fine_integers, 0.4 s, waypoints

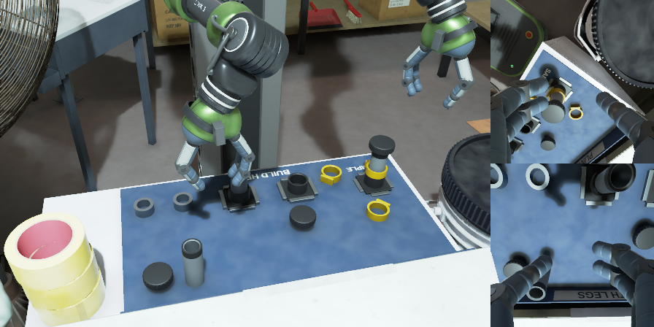R 508 -164 142, 0 4 -100, -12 99 4, 43, tips 0 -31 145, 12 30 147, -12 30 147. L 418 264 198, 0 -1 -100, 86 52 0, 52, tips 0 35 146, 12 -34 147, -12 -34 147. Base. Camera 1112 -255 663, -76 17 -63, 22 98 0
50831,-16375,14248,1865,-31339,-647,4326,0,-3066,14532,1151,2972,14667,-1151,2969,14663,41768,26383,19840,15452,27311,-65,5168,0,3506,14573,1151,-3372,14656,-1152,-3372,14656,0,0,0

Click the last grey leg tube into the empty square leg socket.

59701,-21889,13273,3527,-31210,34,4342,0,-3111,14533,1151,2961,14674,-1151,3005,14688,41668,26369,19867,15450,27308,-58,5180,0,3533,14577,1152,-3409,14661,-1151,-3409,14661,2,0,0
